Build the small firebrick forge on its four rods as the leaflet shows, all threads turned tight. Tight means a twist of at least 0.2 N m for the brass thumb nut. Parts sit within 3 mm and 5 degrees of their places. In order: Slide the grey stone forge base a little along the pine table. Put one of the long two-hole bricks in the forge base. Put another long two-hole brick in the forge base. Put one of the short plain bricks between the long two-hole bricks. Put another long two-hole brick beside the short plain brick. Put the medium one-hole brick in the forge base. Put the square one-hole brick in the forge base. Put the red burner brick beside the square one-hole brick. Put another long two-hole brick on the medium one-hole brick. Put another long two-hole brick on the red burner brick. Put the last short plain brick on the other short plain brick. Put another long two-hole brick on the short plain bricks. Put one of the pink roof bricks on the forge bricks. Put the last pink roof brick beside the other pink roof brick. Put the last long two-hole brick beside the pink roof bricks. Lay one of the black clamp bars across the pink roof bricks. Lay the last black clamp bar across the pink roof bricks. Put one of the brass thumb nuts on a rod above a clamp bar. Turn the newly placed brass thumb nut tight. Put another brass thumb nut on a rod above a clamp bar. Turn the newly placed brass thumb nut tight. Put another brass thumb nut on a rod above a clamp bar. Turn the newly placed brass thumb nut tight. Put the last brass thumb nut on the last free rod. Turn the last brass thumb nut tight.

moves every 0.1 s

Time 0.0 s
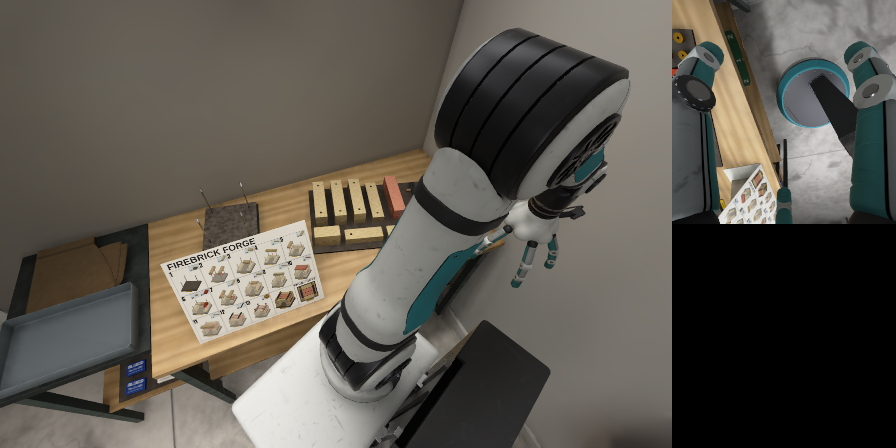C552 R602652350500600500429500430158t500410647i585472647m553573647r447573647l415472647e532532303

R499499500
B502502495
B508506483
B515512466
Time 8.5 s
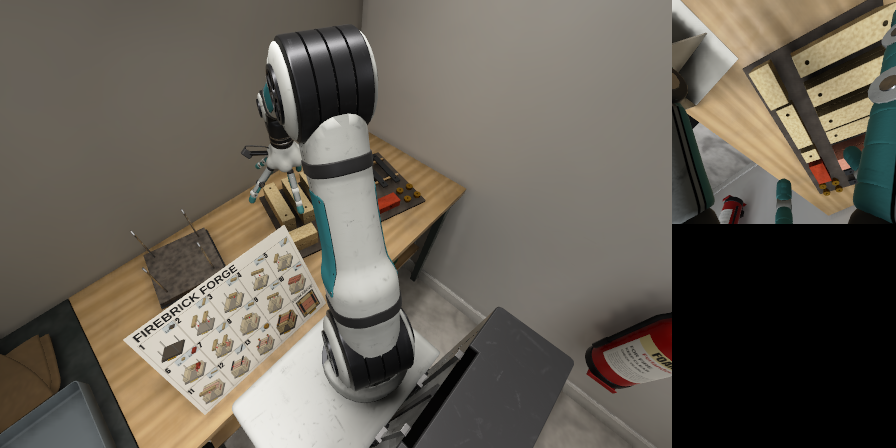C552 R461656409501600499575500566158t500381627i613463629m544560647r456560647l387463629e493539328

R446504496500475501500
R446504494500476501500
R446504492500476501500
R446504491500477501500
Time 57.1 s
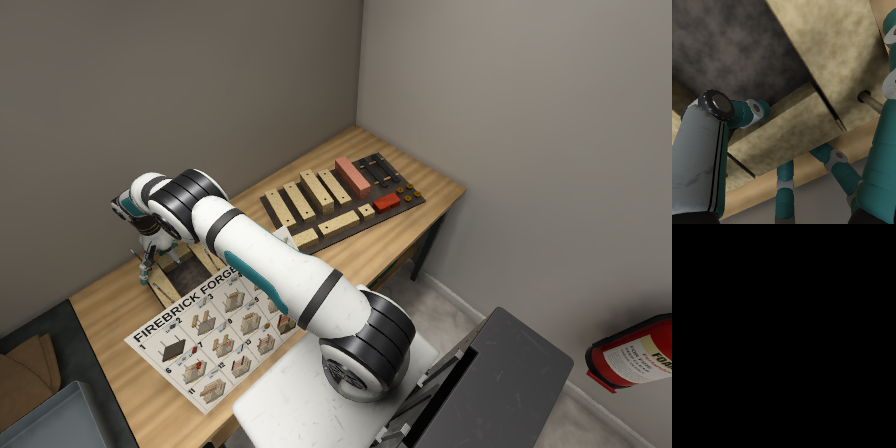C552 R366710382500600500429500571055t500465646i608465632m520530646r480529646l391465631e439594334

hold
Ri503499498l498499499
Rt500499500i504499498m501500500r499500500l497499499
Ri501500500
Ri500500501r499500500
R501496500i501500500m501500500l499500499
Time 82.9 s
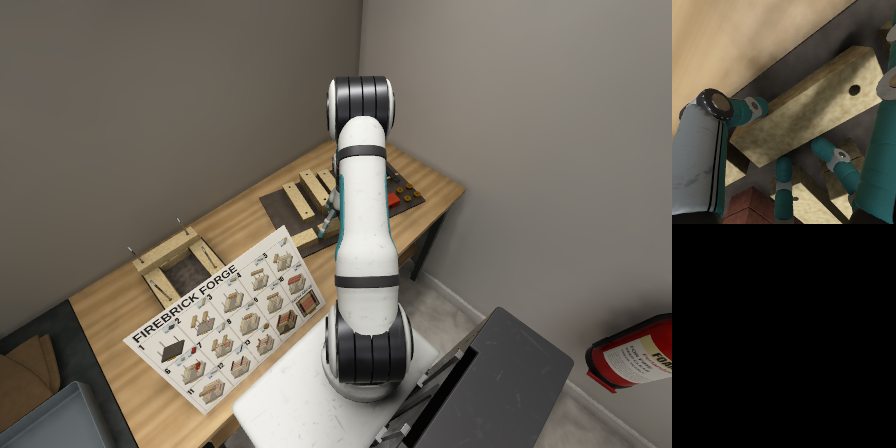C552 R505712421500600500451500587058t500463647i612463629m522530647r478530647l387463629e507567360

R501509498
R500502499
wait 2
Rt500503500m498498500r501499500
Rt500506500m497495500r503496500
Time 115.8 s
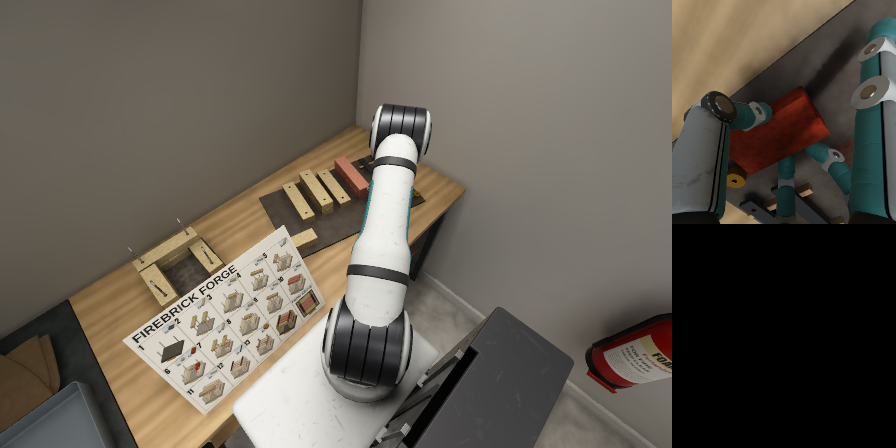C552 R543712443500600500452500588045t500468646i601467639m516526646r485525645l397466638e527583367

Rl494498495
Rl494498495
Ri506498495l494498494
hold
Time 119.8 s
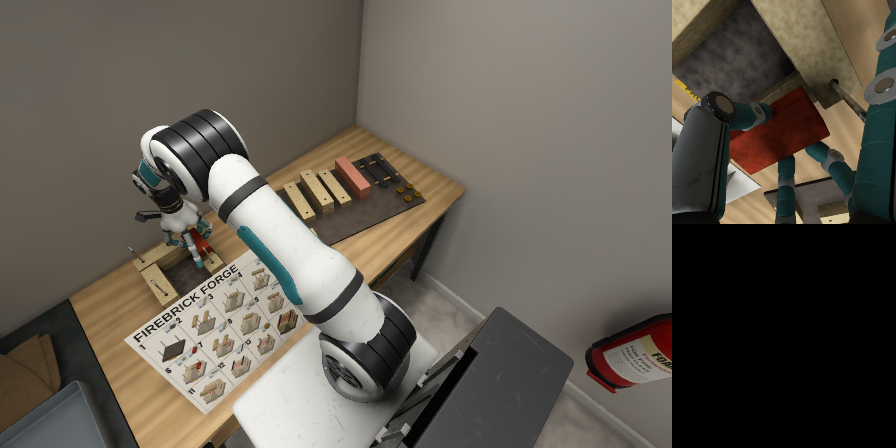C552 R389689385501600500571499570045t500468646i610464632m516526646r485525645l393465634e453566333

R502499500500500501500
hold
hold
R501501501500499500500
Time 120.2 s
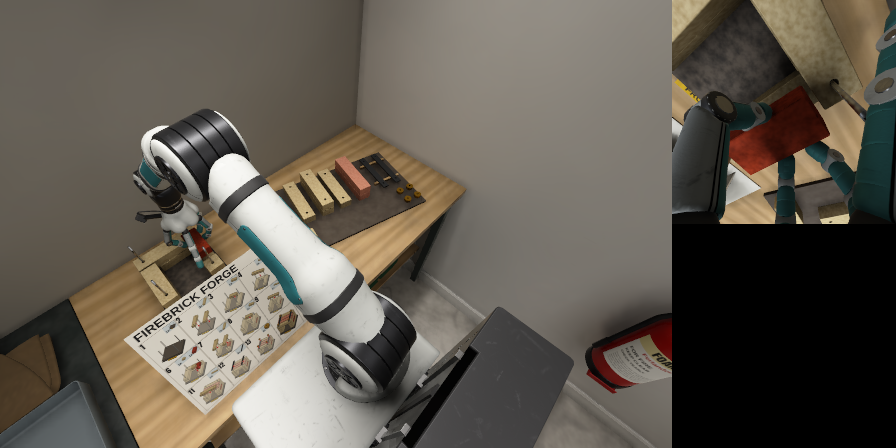C552 R389689385500600500571500570045t500468646i610464632m516526646r485525645l393465634e453566333

R500505501500498500500
R500509501
R501511500
R502512500
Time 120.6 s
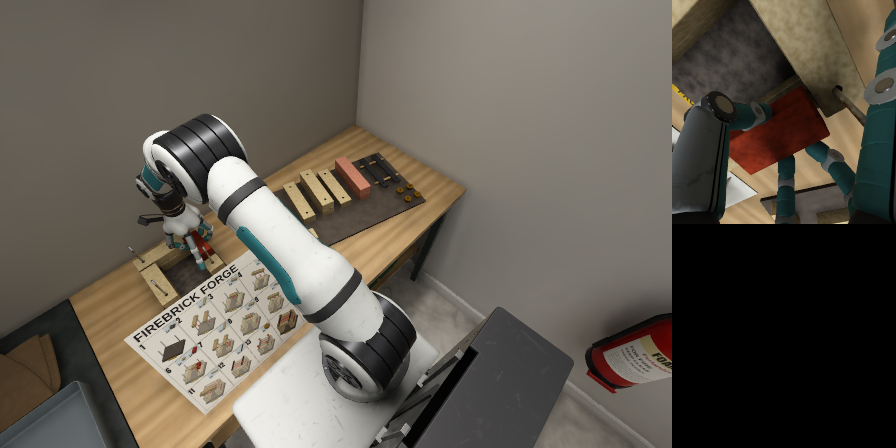C552 R389694385500600500570500571045t500468646i610464632m516526646r485525645l393465634e452568334

R502514500
R501514500
R501513500
R501507499
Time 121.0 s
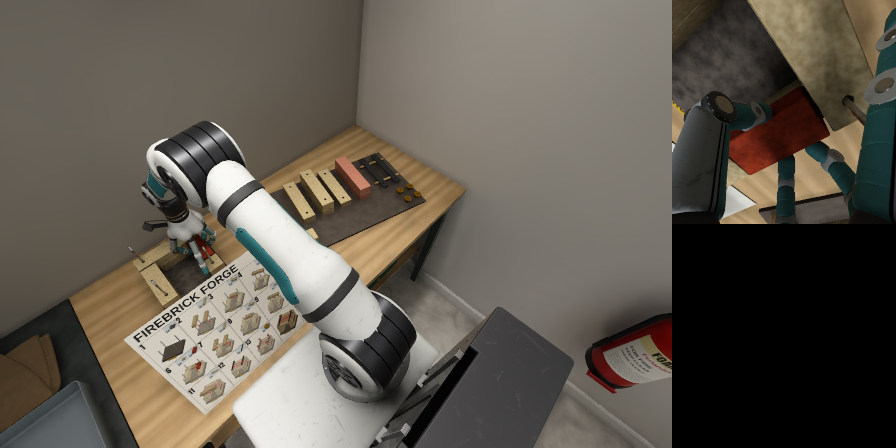C552 R389700385501600500570500571045t500469646i610464632m516526646r485525645l393465634e450572335

R501501500
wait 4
R502499500
R503499501
hold
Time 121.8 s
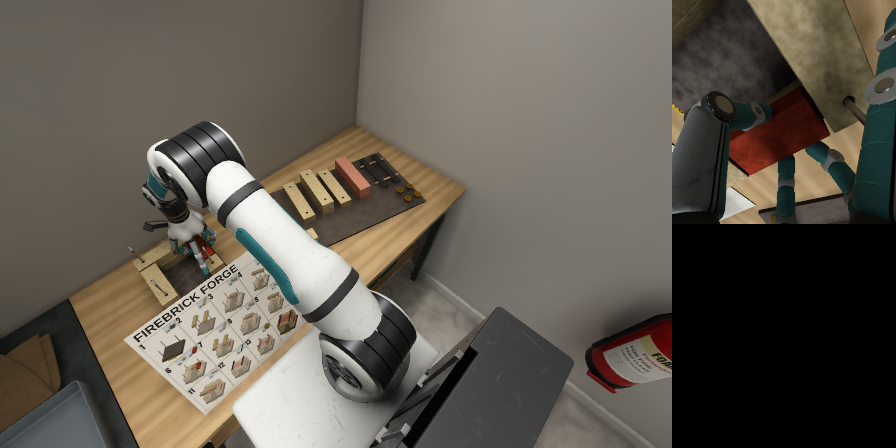C552 R389700385500600500570500571045t500469646i610464632m516526646r485525645l393465634e450572335

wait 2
Rt500517493i503499497m493486494r505487495l497499497
Rt500499500i501500500m500499500r500499500l499500500
Rm500501500r500501500
Ri499500501
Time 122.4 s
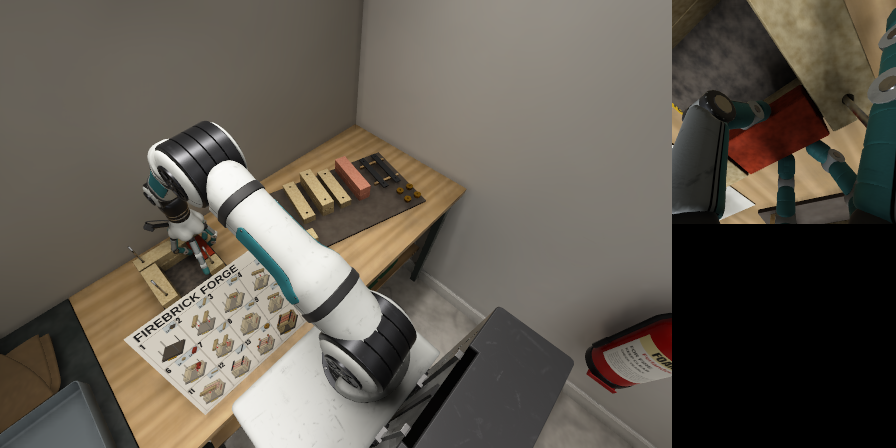C552 R389700385500600500570500571049t500466646i610465632m517528646r484527646l393465635e450572336

Rt500500499m500500499r500500499l500499500
Rm501500500r499500500
Rt500499500m501501500r499501500
Rt500499500m501501500r499501500l500501500
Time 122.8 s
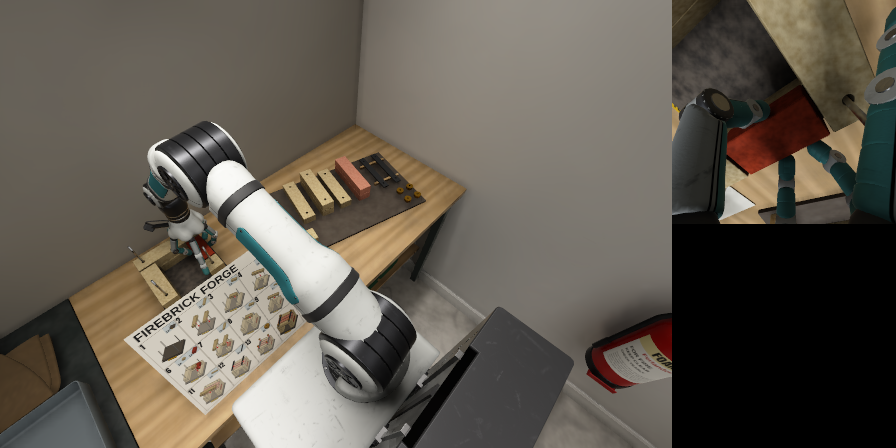C552 R389700385500600500570500571051t500465646i610464632m518529646r484528646l393464634e450572336

Rt500499500
hold
Ri501500499m502500500r498501500l496499497
Rr497501500l495498496
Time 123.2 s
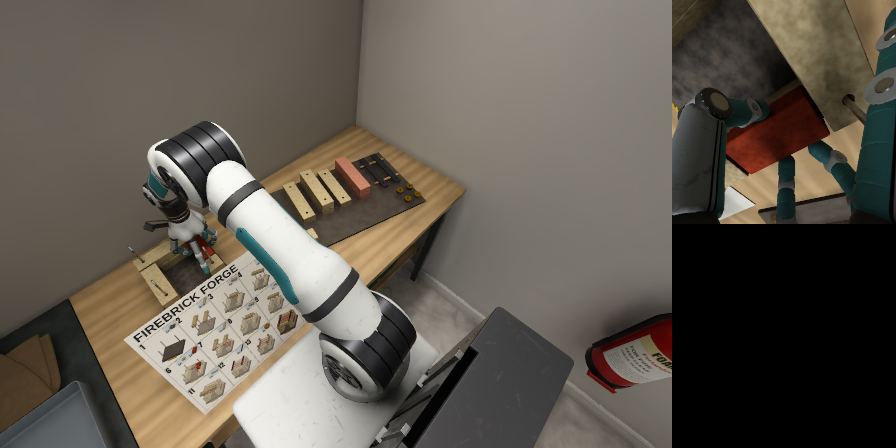C552 R389700385500600500570500571053t500464646i610464632m519529646r483529645l395466636e450572336

hold
R501492500t500499501i503499497m501501501r498501501l496498496
R501478500m502501501r498501501l497499497
R502463500l497499497
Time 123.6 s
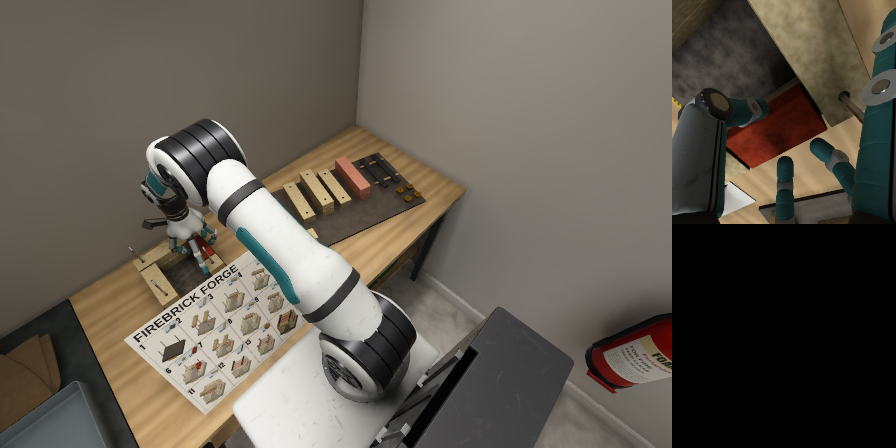C552 R389696385500600500570500571057t500464646i609465633m520530647r480530646l390464632e452570335

R504452501m501500500
R511451507i504499496r499500500
R521457516500501500500l499500499
R532471524499503500500
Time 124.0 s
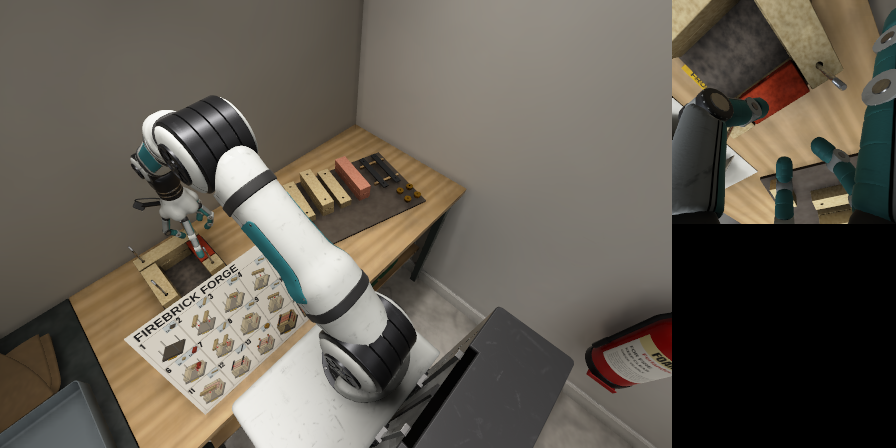C552 R393677389500600501570500571057t500463647i610465632m521530647r479530646l388463630e459559332

R539487529499504500500
R542501531500504500500
R543508532500504500500
R543510532500504500500
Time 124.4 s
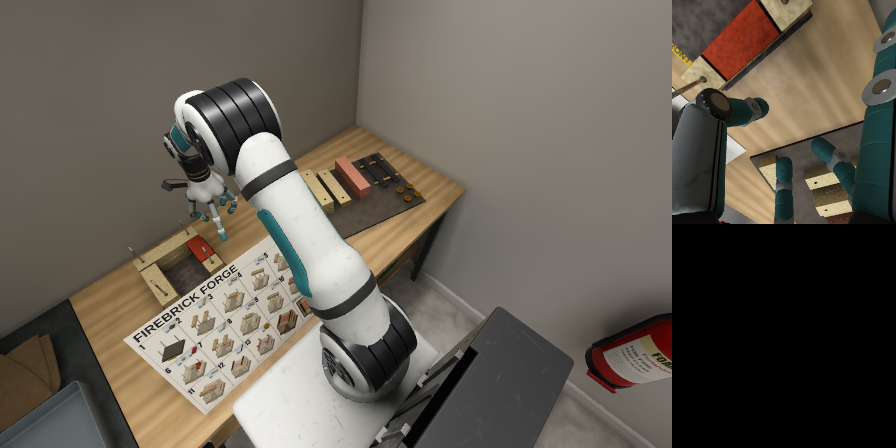C552 R410675401500600500574500567057t500463647i610465632m521530647r478530646l387463629e467557337

R543510532500504500500
R543510532500504499500
R543510532501504499500
R543510532501504500500
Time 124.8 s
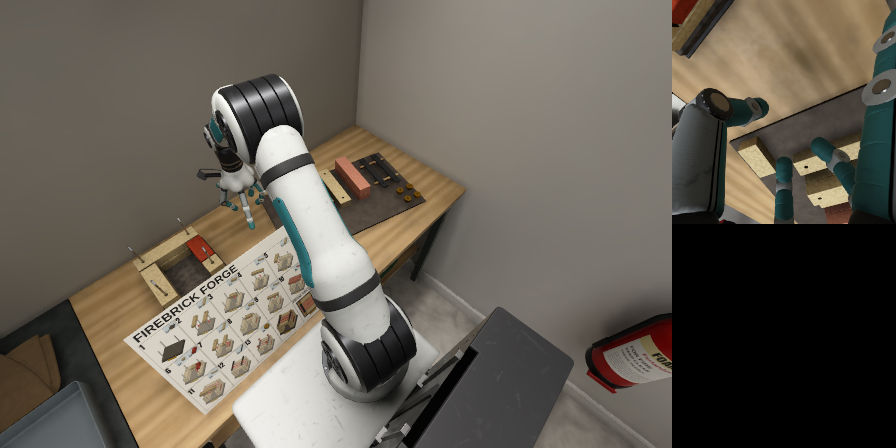C552 R428680415500600500578500562057t500463647i610465632m521530647r478530646l387463629e473560344

R543510531500504500500
R543510532500504500500
R542511532501503500500
R542510532501503500500
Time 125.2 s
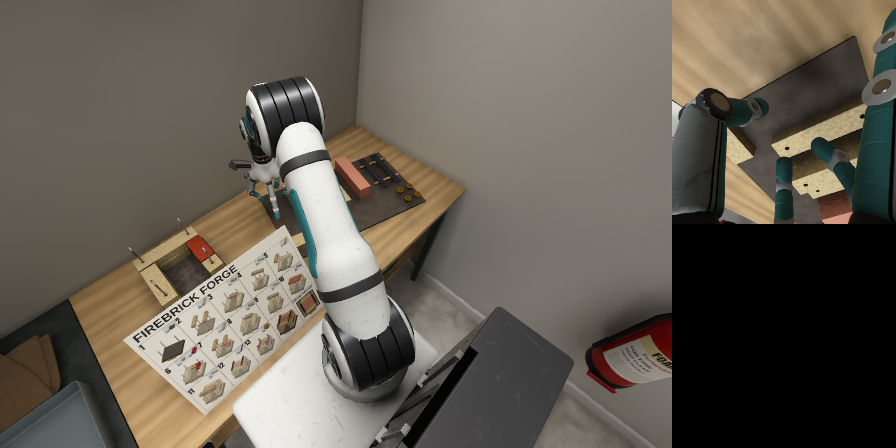C552 R444684427500600500581501558057t500463647i610465632m521530647r478530646l387463629e481564352

R542510531500504500500
R542510531500504500500
R542510531501504499500
R542510531501504499500
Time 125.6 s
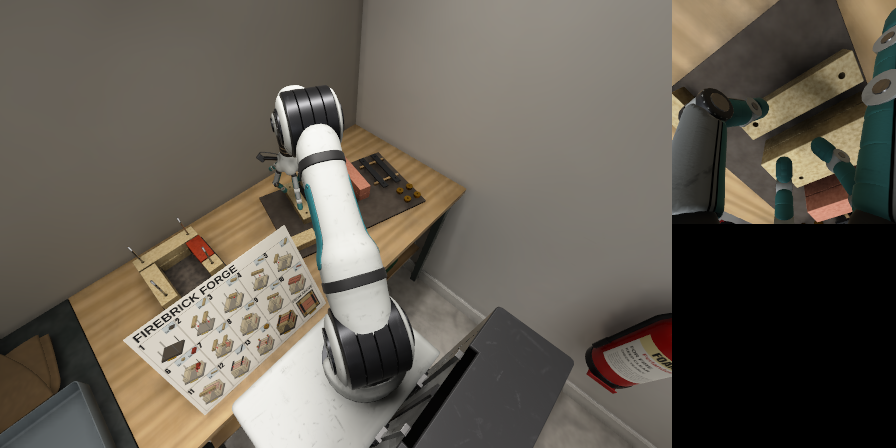C552 R464690443500600500585500553058t500463647i610465632m521530647r478530646l387463629e488572360

R542510531500504500500
R536511526500503500500
R526513518501502500500
R514510510
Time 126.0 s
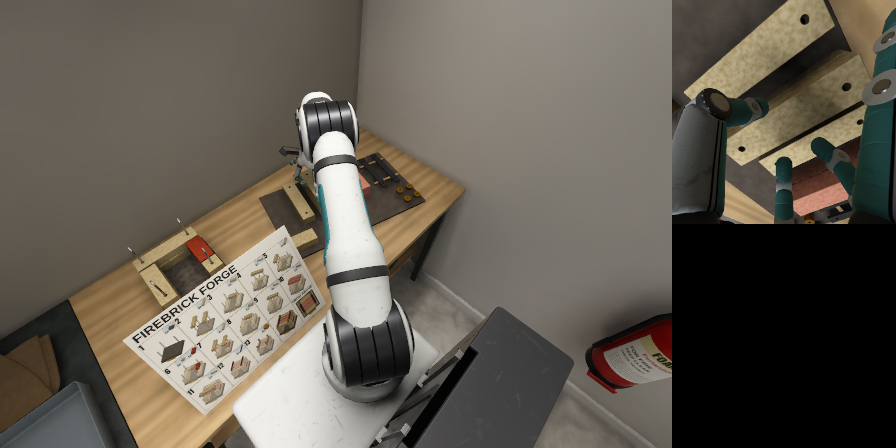C552 R478694453500600499587501550058t500463647i610465632m521530647r478530646l387463629e495582367

R505504503
R500500499
R500499498
hold
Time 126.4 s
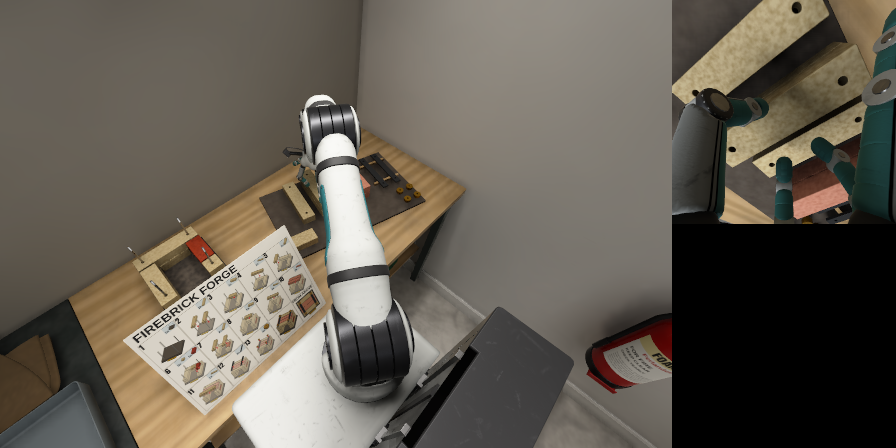C552 R480697455500600500587500549058t500463647i610465632m521530647r478530646l387463629e496583368

R500499499500501500500
R500501499
R499508498500500500500
R499516497
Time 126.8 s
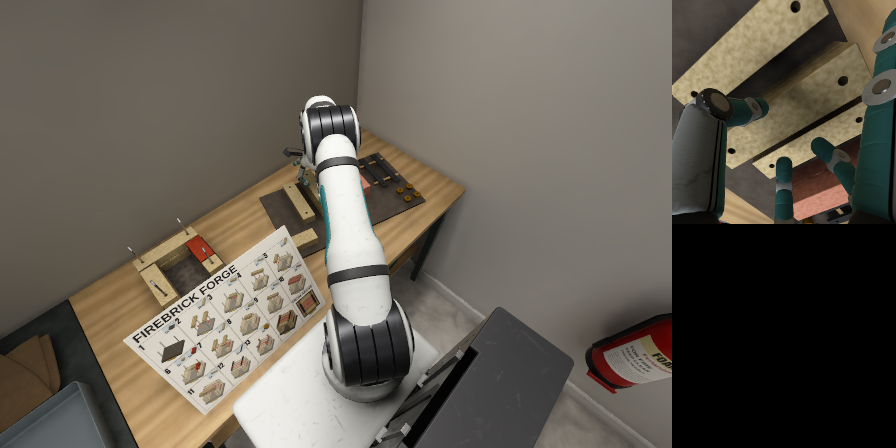C552 R480697455500600500588500548058t500463647i610465632m521530647r478530646l387463629e495584368

R499520498
R500517499
R500509499
hold
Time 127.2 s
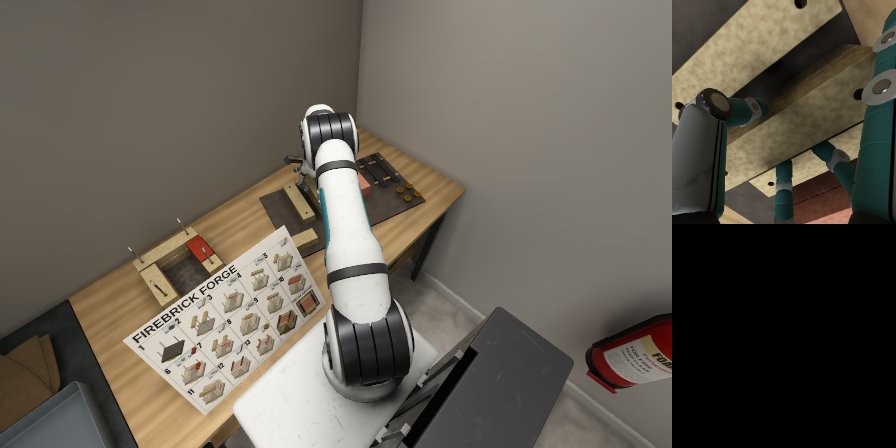C552 R480705455500600500587500549058t500463647i610465632m521530647r478530646l387463629e495589369

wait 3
R500499498
hold
R499499498
hold
hold
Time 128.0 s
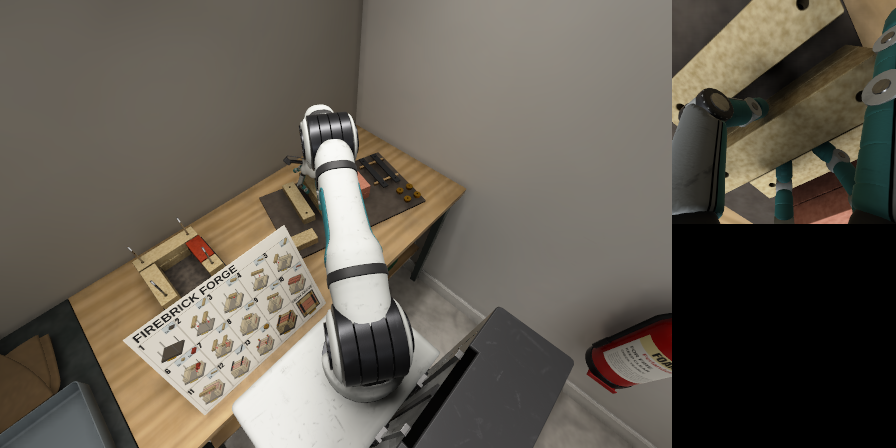C552 R479705454500600500587500549058t500463647i610465632m521530647r478530646l387463629e495588369

hold
Rt500503500m498497500r502497500
Rt500505500m497496500r503496500
Rm497496500
Rt500502500m499498500r503496500
Rt500512495i502499498m494491496r506491496l502501502
Rt500524488i499500501m487482490r512483491l505502505
